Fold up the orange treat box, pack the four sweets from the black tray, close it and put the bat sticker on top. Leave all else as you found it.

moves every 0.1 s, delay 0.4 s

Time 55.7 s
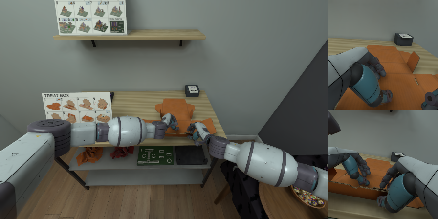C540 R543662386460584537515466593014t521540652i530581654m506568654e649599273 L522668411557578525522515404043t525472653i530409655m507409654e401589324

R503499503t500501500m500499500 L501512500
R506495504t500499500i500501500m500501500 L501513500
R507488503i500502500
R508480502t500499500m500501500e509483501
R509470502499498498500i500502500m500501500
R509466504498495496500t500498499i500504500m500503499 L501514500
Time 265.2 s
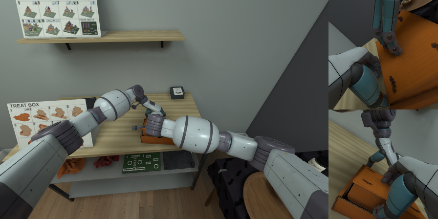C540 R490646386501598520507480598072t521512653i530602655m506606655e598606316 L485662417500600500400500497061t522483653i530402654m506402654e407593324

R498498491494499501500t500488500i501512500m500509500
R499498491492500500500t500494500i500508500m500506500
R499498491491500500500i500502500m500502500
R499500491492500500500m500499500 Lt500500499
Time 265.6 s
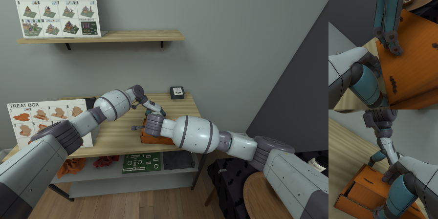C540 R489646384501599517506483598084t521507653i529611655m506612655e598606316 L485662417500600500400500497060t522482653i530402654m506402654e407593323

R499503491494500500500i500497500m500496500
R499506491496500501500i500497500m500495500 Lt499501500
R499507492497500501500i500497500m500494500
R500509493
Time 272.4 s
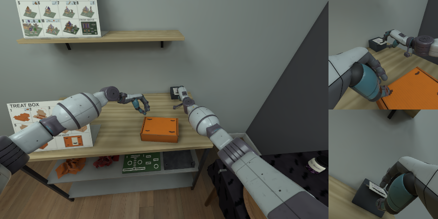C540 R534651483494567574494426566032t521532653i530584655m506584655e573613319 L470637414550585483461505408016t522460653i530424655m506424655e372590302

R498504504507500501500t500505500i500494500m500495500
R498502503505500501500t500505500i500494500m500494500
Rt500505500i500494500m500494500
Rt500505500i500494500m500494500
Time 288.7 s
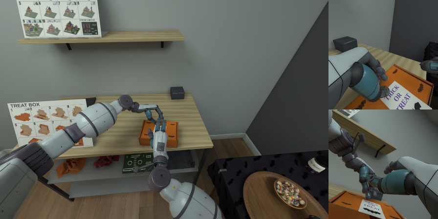C540 R494640369496554584518418554047t585581630i535650643m505646656e585655245 L493648400550580468436509424016t521461653i530424655m506426654e385602306

R501502501496500499500t498501500m500503497
R500504497488501498500
R499506494483501496500t499501499e491502503 Lm498472508
R499506493481500495500e490501508 Lm498473507
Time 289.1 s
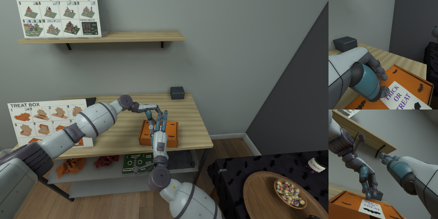C540 R494640369496554584518418554035t575627593i537676622m506688627e585655245 L493648400550580468436509424016t521461653i530424655m506425654e385602306

R499506494480500496500e488501510 Lm498473507
R499507494480500496500
R499507494480500495500t501500500
R499507493480500495500
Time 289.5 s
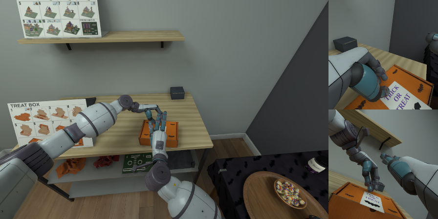C540 R494642366499568573515428568036t574627592i538677620m506690626e583656245 L493648400550580468436510424017t521461653i530424655m506423655e385602306

R498507494480500496500t499501500e484498522 Lm497476507
R498507494480500496500t497501500e493492534 Lm497477507
R499507495480501495500e490493532
R500508495480501495500e481496523 Lm497479506
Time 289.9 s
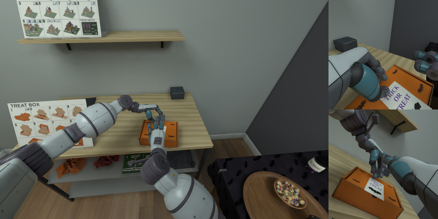C540 R493645361504587550511450586036t575627592i538677620m506690626e577657250 L493648400550580468436510424018t521460653i530424655m506421655e385602306

R499510495481500496500
R498509497484500497500
R500512500489501498500 Lm497480506
R500516503495500499500
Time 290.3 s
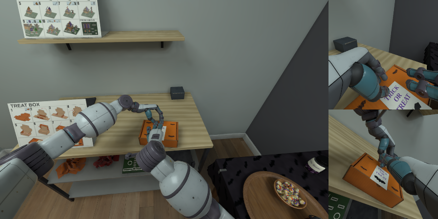C540 R493649356511597523509476597035t572628592i538677620m506690626e571654261 L493648400550580468436510424017t521460653i530424655m506421655e385602306

R501517504498500499500 Lm497481506
R501514504
R501511503 Lm497482506
R501510503
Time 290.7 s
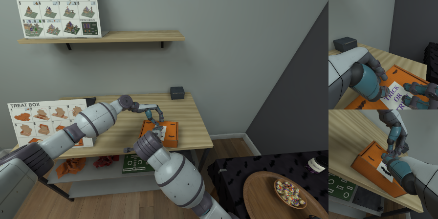C540 R492653353515599503508496600035t572628592i538677620m506690626e564654266 L493648400551580468436510424018t521460653i530424655m506421655e385602306

R501508504 Lm498483506
R501505506
R501502508 Lm498484506
R501501510
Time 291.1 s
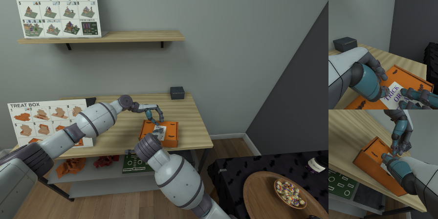C540 R492658354516599502508497600035t572628592i538677620m506690626e564654264 L493648400551580468436510424018t521460653i530424655m506421655e385602306

R501502510 Lm498484506
R501502509e502498506 Lm498485506
R501501509
R501501510
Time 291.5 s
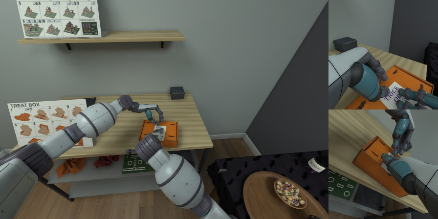C540 R493660356515599503508496600035t572628592i538677620m506690626e564654264 L493648400551580468436510424017t521460653i530424655m506422655e385602306

R501501508 Lm498485506
Lm498485506
Lm498486506
R500502502
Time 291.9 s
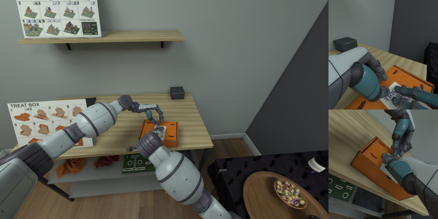C540 R493660359515599503508496600035t572628592i538677620m506690626e564654266 L493648400551580468436510424017t521460653i530424655m506422655e385602306

hold
Lm498486505
L502512500t500501500i500499500
L502506501t500504500i500496500m498482505
L502499503t500508500i500492500m498477504
L502492505t500510500i500490500m498474503
L502488507500502501500t500511500i500489500m499477499
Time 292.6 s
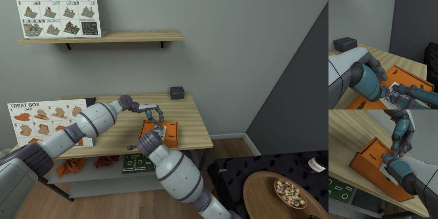C540 R493660360515599503508496600035t572628592i538677620m506690626e564653267 L493648400551580468436510424017t521460653i530424655m506423655e385602306

Rm501499500 L502489509504507503500t500511500i500489500m501497497
L503494511508512506500t500512500i500489500m502504497
L504499513511516508500m502507498
Rm500501500 L504501516513518509500
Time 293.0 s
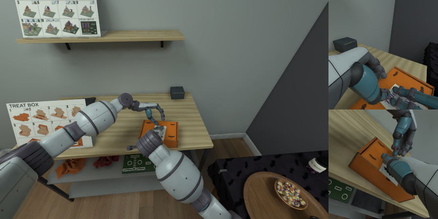C540 R493659359515599503508496600035t572628592i538677620m506690626e564653266 L493645401550580467435509424042t521469653i530415655m504399659e385601306

L504502516513519510500m500502499e523485522
L504502515514519510500e523483521
L504501515514520509500e523485519
L503501514514519509500
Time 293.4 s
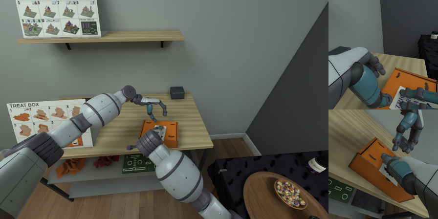C540 R493659360515599503508496600035t572628592i538677620m507689626e564653266 L494643407536588470421512440059t521481653i530403655m506400655e391597313

L503505513513519510500
Rm500500499 L503503514513518510500
L503509511510514507500
Rm500499500 L502518506507510505500
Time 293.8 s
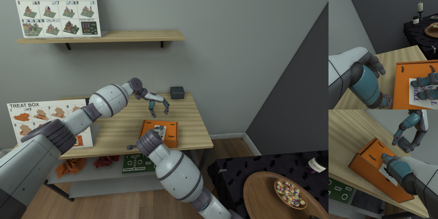C540 R493659360515599503508496600035t572628592i538677620m507690626e564653267 L495643414516597483406510468060t521482653i530402655m506402654e401591322

R500504500m500500501 L501525502504506503500
R499506500i500499500m500499502 L500528500
R499508500 L499533498
R500509501i500499500m500499502 L500532498e506510497
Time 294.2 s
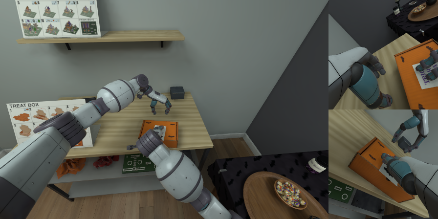C540 R493660360515599502508496600035t572628592i538678620m507690625e564653266 L495646420502600497400502492060t521482653i530402655m506402654e410586328

R501507505m500498503 L501520499
R501506509m501498503 L500508500
R501505512i501499501m501498502
R501505513m502497504
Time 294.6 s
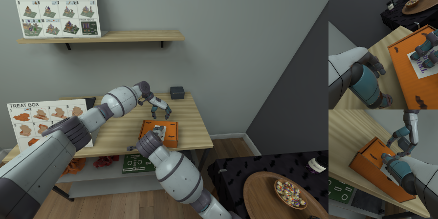C540 R493661360515599504509495599037t572628592i537678618m506692623e564653266 L495659420500600500400500496060t521482653i530402655m506402654e414591327

R501505513m502496505
R501505513i501500501m502496504
R502505513 L500501501
R502505513i501498503m502497502
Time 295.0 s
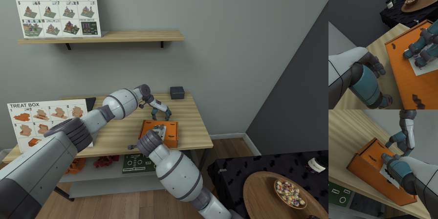C540 R493662364515599506508493599037t572628592i537678617m505692623e564653267 L495662420500600500400500496060t521482653i530402655m506402654e415592327

R502504513i501497505m502495504
R502504513i500496505m503494505
R501505509
Ri500499502m502494506
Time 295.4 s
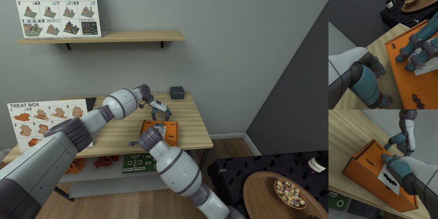C540 R493662369516599506508493599037t572628592i538679617m505692623e564652270 L495662420500600500400500496060t521482653i530402655m506402654e415592327

Ri500498502m502496505
Ri500499502
Ri500497503
Ri500499501
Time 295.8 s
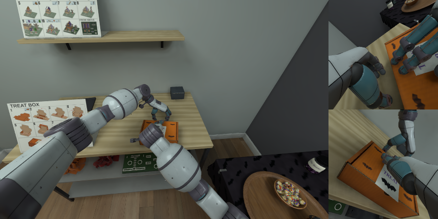C540 R494661373516599507508492599034t572628592i538677620m506688625e563651272 L495662420500600500400500496060t521482653i530402655m506402654e415592327

Ri500497502
Ri500498502
Rm502497505 L500500500
hold
Rm502495506 L500501501
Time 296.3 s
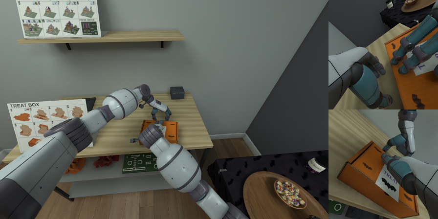C540 R494661373516599507508492599035t572628592i538678619m506689625e563651272 L495662420500600500400500496060t521482653i530402655m506402654e415592327

Rm502496505
R501501501e499497507
R501493499
R499487494495501500500
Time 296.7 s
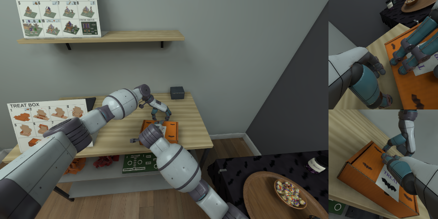C540 R494661373516599507508492599035t572628592i538677619m506690625e563651272 L495662419500600500400500496060t521482653i530402655m506402654e414592327

R496485485496504500500
R492488473498507499500i500501499m499502498
R488495460499510497500m498503496
R486500452499512496500i500501498e482508482
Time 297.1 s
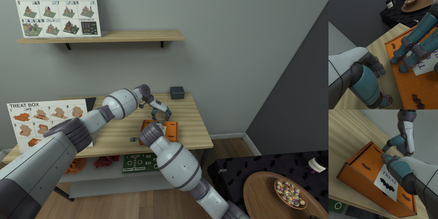C540 R494659372516599505508494599033t572628592i538676621m508687628e563651273 L495662419500600500400500496060t521482653i530402655m506402654e415592326

R486502451499512496500i500501499
R489504459500510496500m500501499
R493510474499506497500
R497515489499503499500
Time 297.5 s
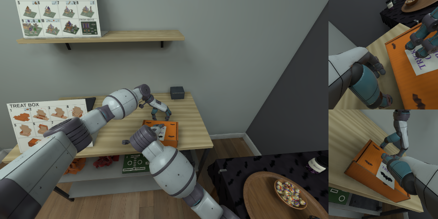C540 R491655361517598501518495598034t572628592i538676620m507688628e557652270 L495662419500600500400500496060t521482653i530402655m506402654e415592327

R499518497
R500515504
R502508514
R504506522e501496514
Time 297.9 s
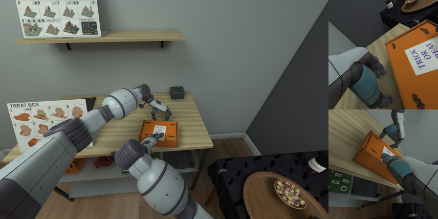C540 R486658344522598499532494595035t572628592i538678619m506690626e552655262 L495662419500600500400500496060t521482653i530402655m506402654e415592327

R504504526
R505503527i501497503m501498502
R504504526
R504503525i502496504m501497503
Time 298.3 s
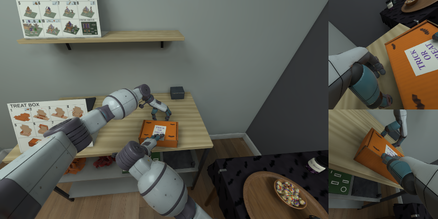C540 R487662348522598500533493594037t572628592i537679617m506691624e552656261 L495662420500600500400500496060t521482653i530402655m506402654e415592327

R504503524
R503497519i502496504
R501488509i502496505m502498503e496494514
R496483495i502498503m501498503
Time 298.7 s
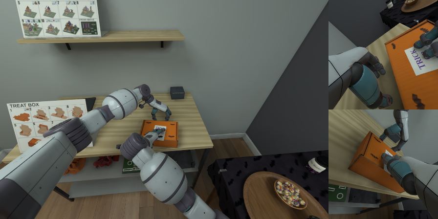C540 R488662357522597501533492594036t572628592i536679617m506691624e552653267 L495662419500600500400500496060t521482653i530402655m506402654e415592327

R490485479i501500501m500501500
R486492464i499502498m499501498
R484497456i499502498
R485503461m500501499e495506482
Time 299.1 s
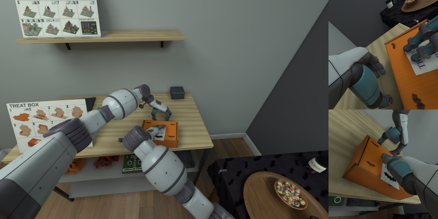C540 R489658364522598499533493594033t572628592i538675622m507688627e551651272 L495662419500600500400500496060t521482653i530402655m506402654e414592326

R491510476m500501499
R497515490
R499518497
R500515504
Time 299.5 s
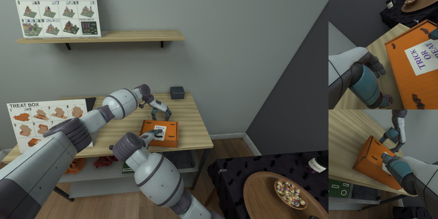C540 R483655348521598499532494594034t572628592i538677620m506689626e547653267 L495662419500600500400500496060t521482653i530402655m506402654e415592327

R502508514i500500499
R504505522i501499501
R504504526i501498502m501499502
R504503527i501497503
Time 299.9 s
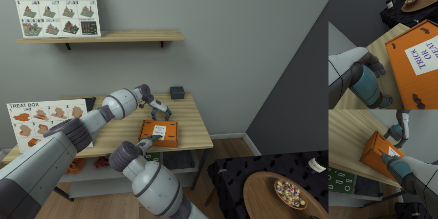C540 R481661344522598499532494594036t572628592i537679618m506690625e548655262 L495662419500600500400500496060t521482653i530402655m506402654e415592326

R505503526i501496504m501497503e500494517
R504504525i501497504m501498502
R505504526i502497504
R504504522m502497503
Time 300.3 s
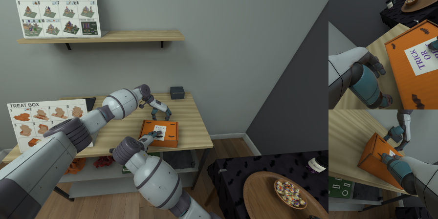C540 R482662353522597500533493594037t572628592i537680616m505692623e548654265 L495662419500600500400500496060t521482653i530402655m506402654e415592327

R502504513i502496505m502497504
Ri502495506m502497504
R501504501m502497504
hold
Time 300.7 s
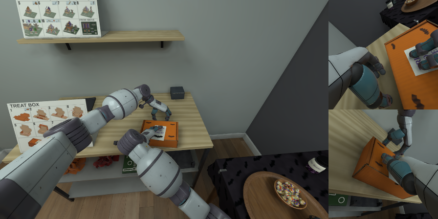C540 R484662364522597501533491594037t572628592i537679617m506691624e548652272 L495662419500600500400500496060t521482653i530402655m506402654e415592327

R501499501 L500492502
R502489500i502495506 L500475504
R502479500m501497503 L500460505
R503473499i500499501m500500499 L499456504500499500500
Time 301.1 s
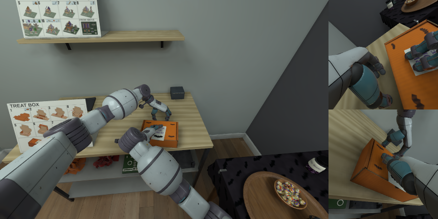C540 R484662366522597502533491594036t572628592i537678618m506690625e547651273 L495662419500600500400500496060t521482653i530402655m506402654e415592327

R509474499498499500500i499503497m499502498e504494512 L495461501499497499500e488482502
R520478501499498499500i499503496 L486468498497492498500
R531481503499496500500m499501499 L475473495496486496500
R539484504499495500500i499501498 L464482490494480495500
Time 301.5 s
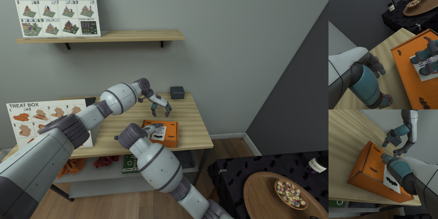C540 R485655365522598499532494594032t572628592i539674624m507687629e547650274 L496650420500600500400500496060t521482653i530402655m506402654e413588327

R544484504500495500500 L456486487493476493500
R545483504500495500500e538498501 L453486485493475493500e445501467
R545485504500495500500e539496501 L453488484493474493500e447498465
R546485505500495500500 L454488485493474493500e451497463
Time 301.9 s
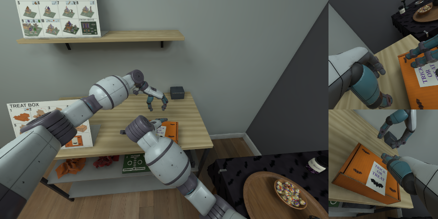C540 R495646366522598499528495596034t572628592i538676620m506689626e552649278 L488636419504600496402503480060t521482653i530402655m506402654e403583326

R546485504499495499500 L454488485493474492500e455496462
R545485504499494499500 L453488485493475492500e457493461
R545484505500494500500 L453488485493475493500
R545485504500495500500 L453488485493474493500
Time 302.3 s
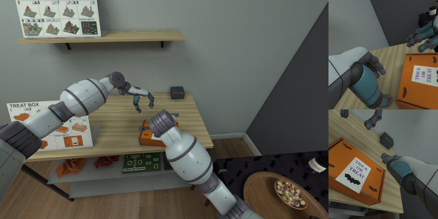C540 R515639368521598501520494598035t572628592i537677619m506689626e568648278 L468630413517598490418508444060t521482653i530402655m506402654e380583312

R537487503500496500500 L463490487494479494500
R519494502 L482495493497490497500
L497501499
hold
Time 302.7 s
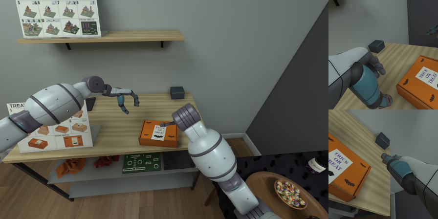C540 R532633370522598503512495599035t572628592i537677619m506689626e584645276 L451625407529595489442509419060t521482653i530402655m506402654e361580295

R499500501
hold
hold
hold
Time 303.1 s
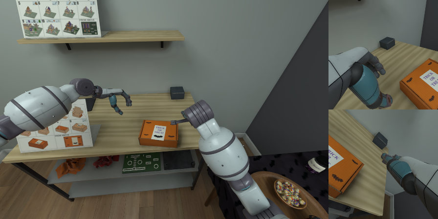C540 R542630371521598503508495600035t572628592i537677619m506689626e591644275 L441622404536593491459507409060t521482653i530402655m506402654e353578287

hold
hold
hold
hold
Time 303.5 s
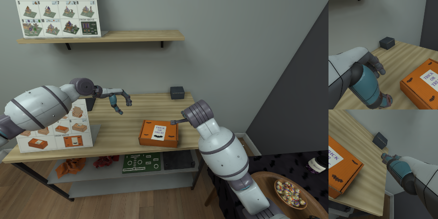C540 R542629371522598503509495599035t572628592i537677619m506689626e591644275 L441622404536593491459507409060t521482653i530402655m506402654e353578287

hold
hold
hold
hold
hold
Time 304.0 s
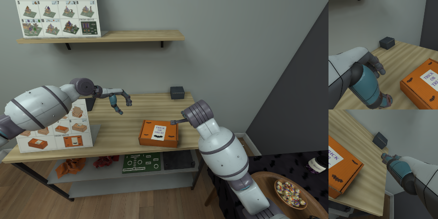C540 R542630371522598503509495599035t572628592i537677619m506689626e591644275 L441622404536593491459507409060t521482653i530402655m506402654e353578287

hold
hold
hold
hold
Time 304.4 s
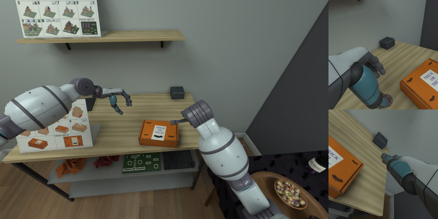C540 R542629371522598503509495599035t572628592i537677619m506689626e591644275 L441622404536593491459507409060t521482653i530402655m506402654e353578287

done
